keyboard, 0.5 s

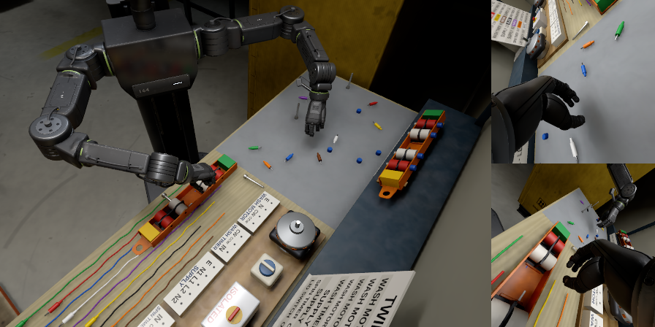R -119 799 529, 13 99 -9, 70 -3 71, 15, tips 13 26 103, 20 53 105, 5 53 104, -8 34 55, -18 33 49. L 244 818 790, 18 98 10, 32 -16 93, 24, tips 13 -21 105, 20 -57 105, 5 -58 105, -8 -34 55, -18 -33 50. Base. Camera 1748, 1 79 61, 100 -1 0

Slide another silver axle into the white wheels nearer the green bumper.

R> d108 f21 w47 i3 q3 j6 z6 L> d69 f1 w97 k5 q6 l16 x1
